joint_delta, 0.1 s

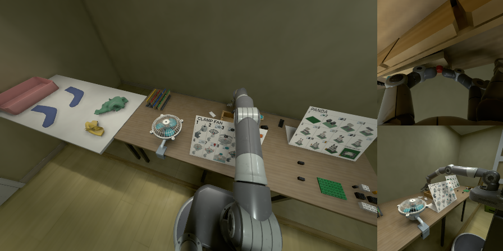R joints -9 78 -13 41 -21 47 -54, 919 -6 28, 40 -25 -88, 55 84 0, 10, tips 0 -19 157, 30 123 158, 0 14 159, -30 121 160. Torso joints 809. Base. Camera 11 181 850, 58 20 -79, 32 -95 0

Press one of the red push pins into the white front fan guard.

R499473501518498510491490t500512493i500492506m500481488r500492506 B500500500
